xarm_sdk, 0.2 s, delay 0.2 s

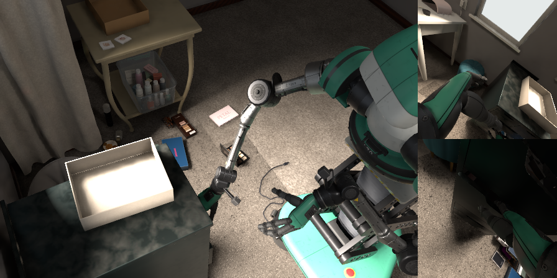R 494 -285 100, -23 0 -97, 97 -1 -23, 51, tips 69 88 87, 36 148 89, 5 160 94, -23 150 91, -49 124 82. L 479 -2 560, 50 -72 -48, -75 -64 19, 96, tips 15 12 123, 21 -106 124, 4 -106 125, -13 -107 122, -28 -104 102. Camera 940 447 1641, -31 -54 -78, -88 47 2
right.set_servo_cartesian([493.8, -285.4, 99.8, -166.6, 0.2, 89.2])
right.set_gripper_position(449)
right.move_thumb(68.6, 87.8, 86.6)
right.move_index(35.6, 147.7, 89.2)
right.move_middle(5.0, 159.5, 94.0)
right.move_ring(-22.7, 149.9, 90.7)
right.move_little(-49.4, 123.8, 82.0)
left.set_servo_cartesian([479.4, -1.7, 560.2, 158.8, -59.2, -31.1])
left.set_gripper_position(850)
left.move_thumb(15.1, 12.0, 123.1)
left.move_index(21.1, -105.6, 124.2)
left.move_middle(4.0, -106.2, 125.3)
left.move_ring(-12.6, -106.9, 121.5)
left.move_little(-28.1, -104.4, 102.2)

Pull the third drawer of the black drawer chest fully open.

right.set_servo_cartesian([444.6, -283.8, 119.6, -148.9, 0.1, 89.3])
right.set_gripper_position(445)
right.move_thumb(69.0, 87.4, 87.1)
right.move_index(34.4, 146.4, 92.4)
right.move_middle(7.1, 159.7, 90.7)
right.move_ring(-22.7, 145.8, 94.9)
right.move_little(-49.4, 124.0, 82.0)
left.set_servo_cartesian([479.6, -2.0, 560.4, 158.8, -59.2, -31.2])
